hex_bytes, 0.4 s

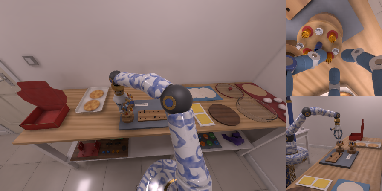R -143 517 451, -2 100 5, -88 0 -47, 26, tips 0 -21 146, 18 10 146, -18 11 146. Base. Camera 686, 0 66 75, 100 0 0

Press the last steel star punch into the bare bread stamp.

7CA6D964682855E96696C80077F8038658337FF79F83B80C800800800
